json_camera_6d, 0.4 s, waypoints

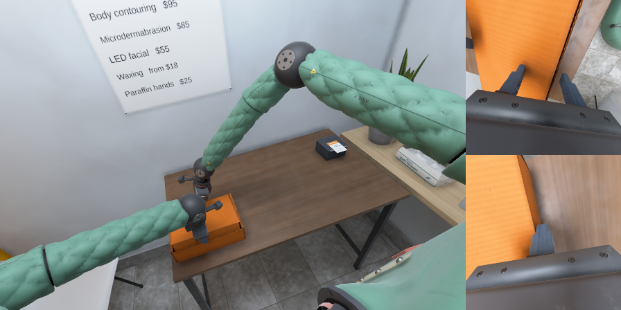R -160 220 996, -22 81 55, -29 -59 76, 0. L -114 289 831, 6 62 78, 31 73 -61, 65. Base. Camera 856, -12 -76 -64
{"right": {"position": [-0.160, 0.220, 0.996], "rotation": [-0.932, -0.005, -0.361, -0.290, -0.587, 0.756], "gripper": 0.000}, "left": {"position": [-0.114, 0.289, 0.831], "rotation": [0.950, -0.273, 0.149, 0.306, 0.734, -0.606], "gripper": 0.065}, "base": [0.000, 0.000, 0.000]}

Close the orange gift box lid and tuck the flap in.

{"right": {"position": [-0.160, 0.219, 0.996], "rotation": [-0.932, -0.005, -0.362, -0.290, -0.588, 0.755], "gripper": 0.000}, "left": {"position": [-0.114, 0.295, 0.834], "rotation": [0.951, -0.271, 0.151, 0.296, 0.648, -0.702], "gripper": 0.067}, "base": [0.000, 0.000, -0.001]}
